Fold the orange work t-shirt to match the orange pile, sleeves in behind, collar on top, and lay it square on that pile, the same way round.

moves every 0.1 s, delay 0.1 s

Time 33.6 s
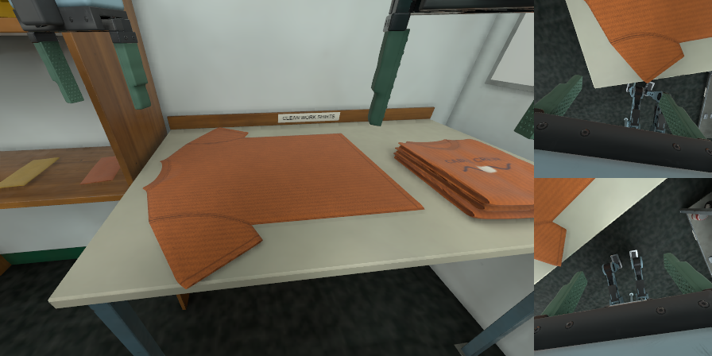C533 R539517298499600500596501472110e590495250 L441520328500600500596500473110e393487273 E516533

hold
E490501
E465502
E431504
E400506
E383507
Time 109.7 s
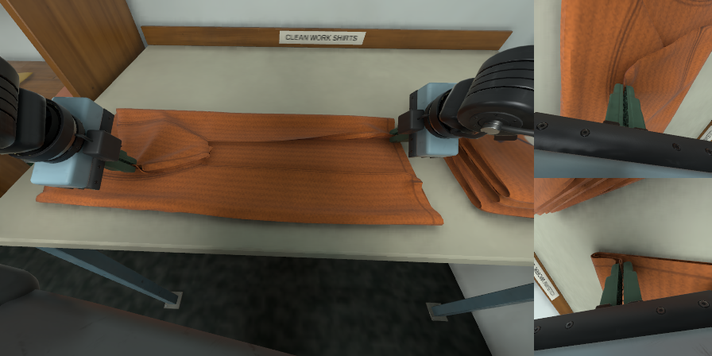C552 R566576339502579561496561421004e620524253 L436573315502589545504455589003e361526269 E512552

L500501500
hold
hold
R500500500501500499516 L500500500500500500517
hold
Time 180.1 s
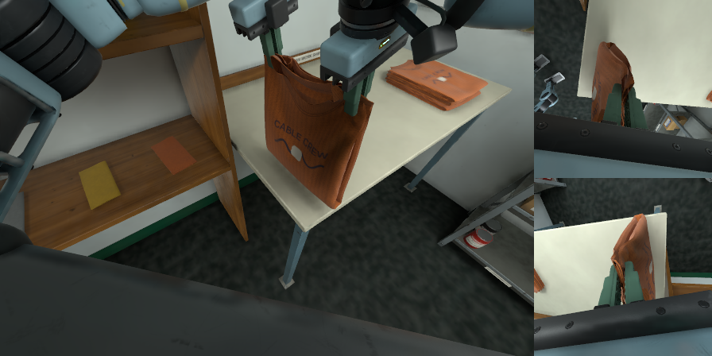C552 R534553329522596517424528442007e587509279 L503553371522596517577473558007e433524316 E512552

hold
hold
hold
hold
hold
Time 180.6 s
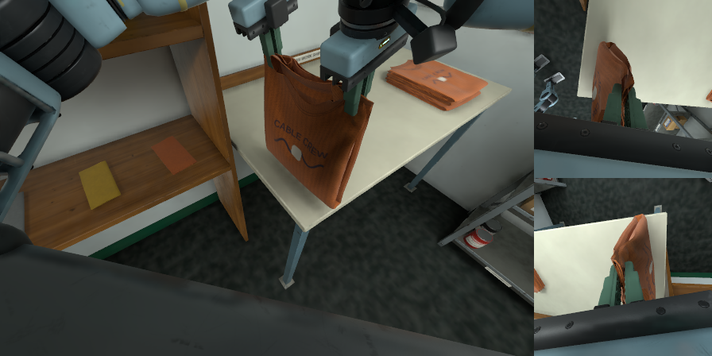C552 R534553329522596517424528442007e587509279 L503553371522596517577473558007e433524316 E512552

hold
hold
hold
hold
hold
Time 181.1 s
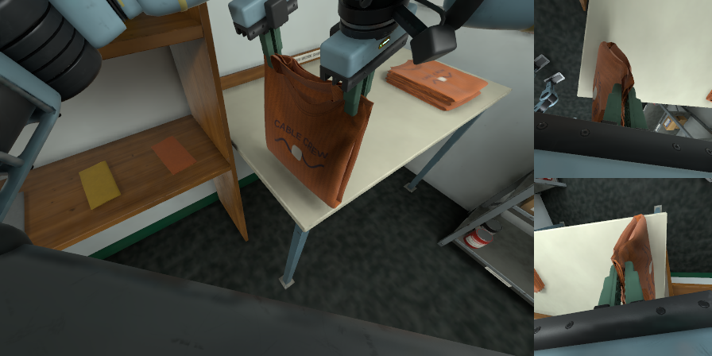C552 R534553329522596517424528442007e587509279 L503553371522596517577473558007e433524316 E512552

hold
hold
hold
hold
hold
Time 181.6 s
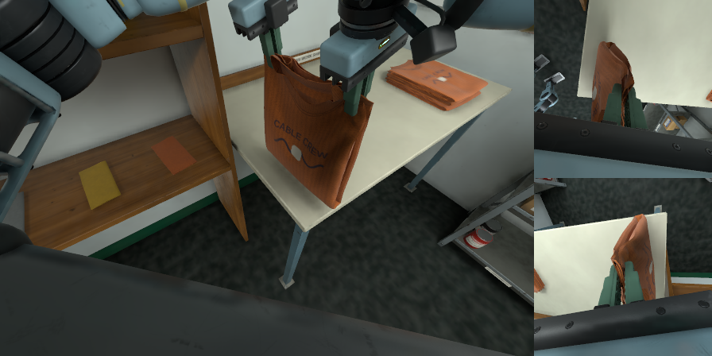C552 R534553329522596517424528442007e587509279 L503553371522596517577473558007e433524316 E512552

hold
R503497496499499501500 L501497495499498501500
R506494491498497502500 L502494489498497502500
R508492488498496503500 L504492485498497502500e502490498
R508491487497496503500 L503491483498496503500
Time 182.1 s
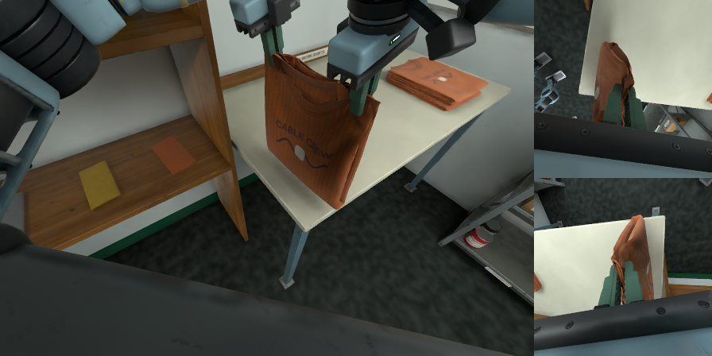C552 R536551327520597516425525439007e589508278 L503551368520597516575475561007e433523316 E512552

R508491487497496503500 L503491482497495503500
R509491486497496503500 L503491480497495503500
R511492485496495503500e515493487 L504492478497495504500
R511491483496495504500e515489484 L504491476496495504500
R511491482496495504500e517493484 L504491475496495504500
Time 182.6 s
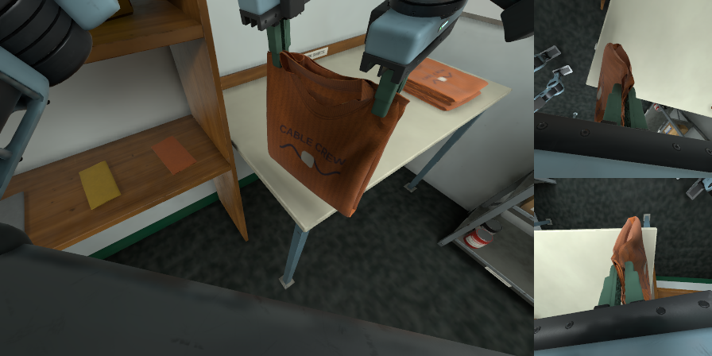C552 R541547319513598512429518432007e597507273 L505547357513598512571482568007e434519315 E512552

R512492482496494504500 L504492474496495504500
R513492481495493504500 L505492472495493504500
R513493480495492504500 L505492471495492504500
R514493480494492504500 L506492469495492504500e504484493
R515493480494492504500 L505493468494492504500e504481492
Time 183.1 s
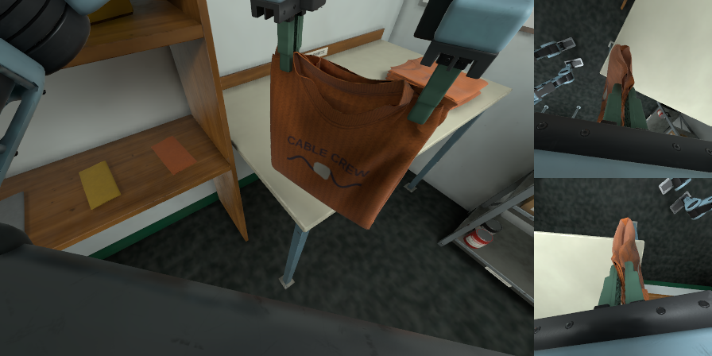C552 R548542309505600506438507422007e607506265 L508542342505600506563493578007e437515313 E512552

R515494479494492504500 L505493466494492504500e503479490
R514495480494491504500 L506495466494491504500e505482491
R514495480494491504500e514501485 L506495466494491504500e505480489
R514495480493491504500e512496483 L506496467493491504500e505483490
R514497481493491503500e511499485 L506496467493491503500e505489493
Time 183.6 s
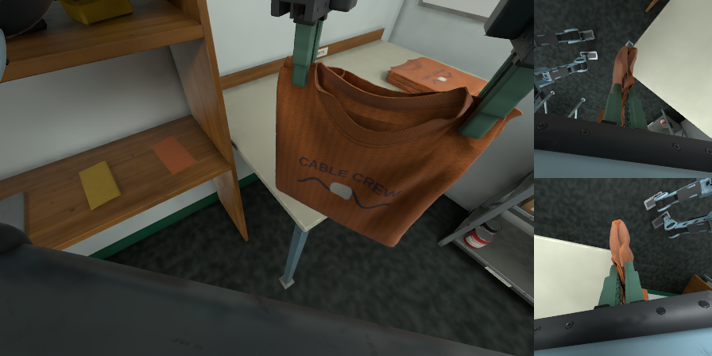C552 R556539298497600495451495413007e615509258 L511540324497600495549505587007e439504308 E512552

R513497482493491503500 L506497467493491503500e505493495
R513498482493492503500 L506498467493492503500e505489492
R512497482493492503500 L507497467493492503500e505487491
R512498482493491503500 L507498468493491503500e505492494
R511498483493491503500e507502491 L506498469493491503500e505495496
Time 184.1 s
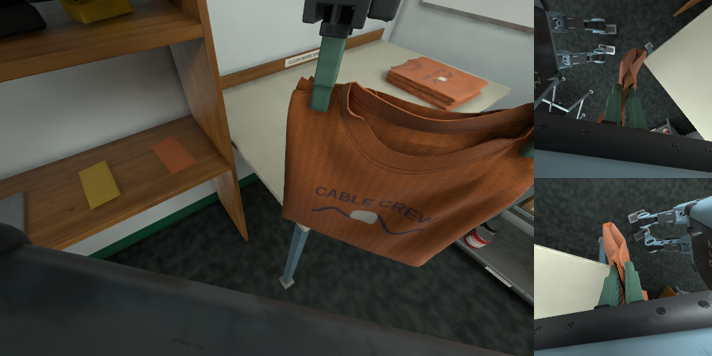C552 R563538288493598482466481408007e621510252 L514538306494598482534519592007e442498304 E512552

R511500484493492502500e506499489 L506500470493492502500e504497497
R510499485494492501500e505498490 L506498471493492501500
R510499485494492501500 L506499472494492501500
R509499485494493501500 L506499472494493501500e502494495
R509500486494493501500e503499493 L507500474494494501500e502487489
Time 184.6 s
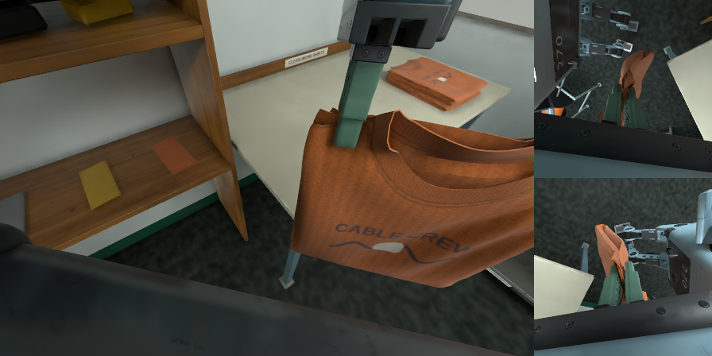C552 R569538280494595470481470407007e625511247 L518538290494595470519530593007e444495302 E512552

R508499488495493501500e502492489 L507499476495494501500e502481484
R507499488495494500500e501490488 L506499478496494500500e502479482
R506500489496495500500e501492489 L505500479496494500500e501482483
R506500490496495501500e501492490 L504499482496495501500e502485485
R505499492497496501500e500492491 L504499485496496501500e503488487
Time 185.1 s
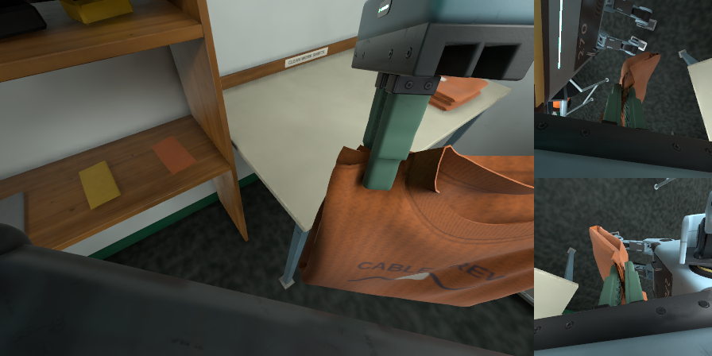C552 R573538273497592462491462408007e626508242 L521538278497592462509538592007e445486294 E512552

R503499495e500495495 L503500491e501493492
R501500499499499500500e500499499 L501500497499499500500
hold
hold
hold
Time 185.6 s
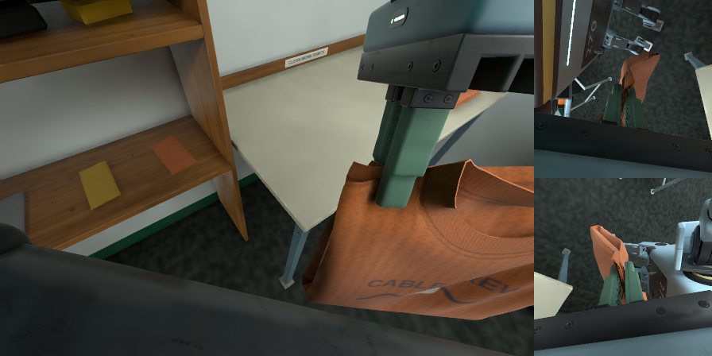C552 R574538272497591459494459409007e626506239 L522538275497591459506541591007e446483291 E512552

hold
hold
hold
hold
hold
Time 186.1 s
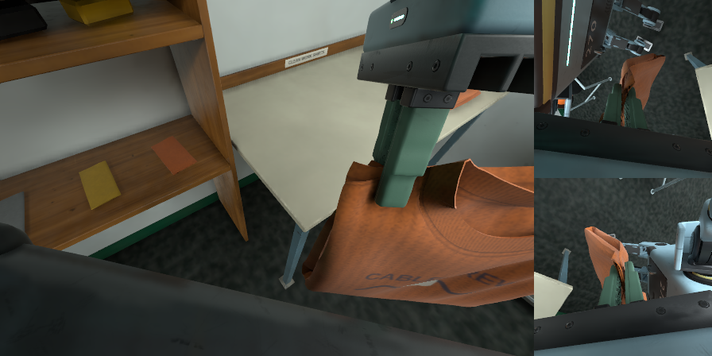C552 R574538272497591459494459409007e626506239 L522538275498591459506541591007e446483291 E512552

hold
hold
hold
hold
hold
hold
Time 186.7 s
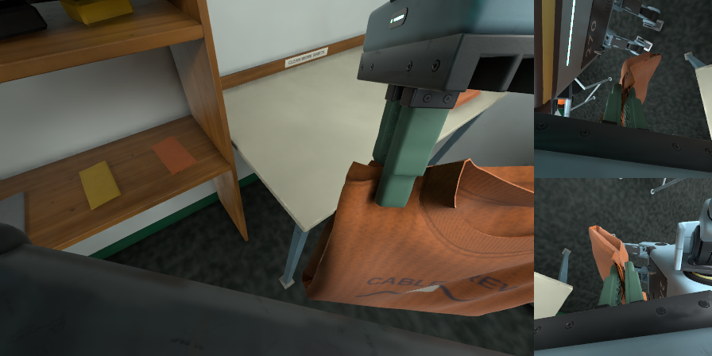C552 R574538272497591459494459409007e626506239 L522538275498591459506541591007e446483291 E512552

hold
hold
hold
hold
B501499501
B504496503
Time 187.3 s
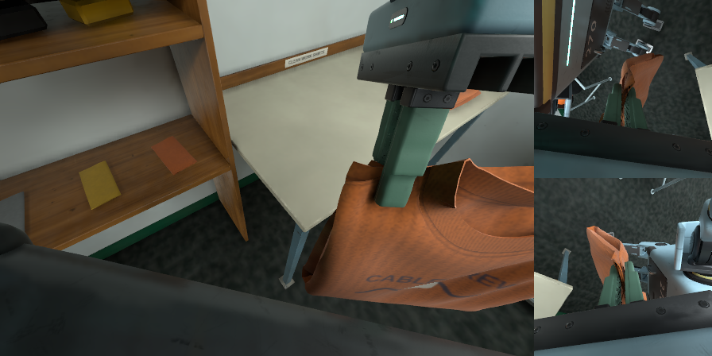C552 R574538272497591459494459409007e626506239 L522538275498591459506541591007e446483291 E512552

B509489508
B515482514
B520477518
B525472522
R501500501 B528469524
